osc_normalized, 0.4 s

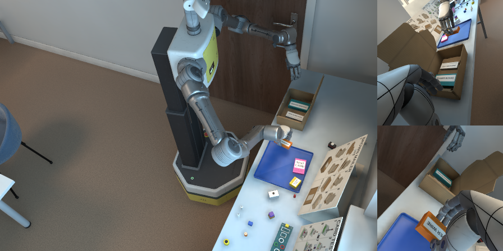R 520 -166 868, 10 -3 -99, 29 96 0, 38, tips 15 28 133, 25 82 135, 6 81 136, -11 76 131. L 498 298 917, 0 0 -100, -49 87 0, 75, tips 11 -5 134, 25 -96 136, 7 -97 135, -11 -97 131. Base. Camera 621 -1324 2587, -29 54 -79, 94 29 -15

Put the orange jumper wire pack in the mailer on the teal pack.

[0.001, 0.000, 0.007, 0.000, 0.000, 0.000, 0.57, 0.000, 0.000, 0.000, 0.001, -0.011, 0.002, 0.000, 0.000, 0.000, 0.000, -0.006, 0.000, 0.000, 0.000, 0.000, 0.000, 0.000, 0.000, -0.45, 0.000, 0.000, 0.000, 0.000, 0.000, 0.000, 0.000, 0.000, 0.000, 0.000, 0.000, 0.000, 0.000, 0.000, 0.000]
